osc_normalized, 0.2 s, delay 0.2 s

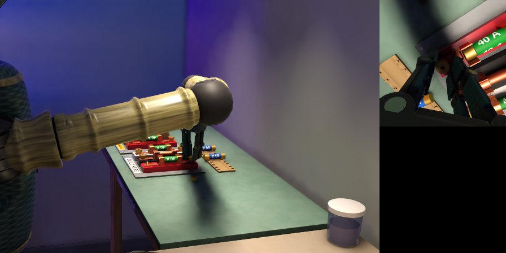R 756 165 58, 0 -1 -100, -58 82 -1, 26. Base. Camera -19 -1398 621, 42 87 -26, 90 -43 3

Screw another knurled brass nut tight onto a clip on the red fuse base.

[0.001, 0.002, -0.001, 0.004, -0.007, -0.451, 1.00, 0.000, 0.000, 0.000]
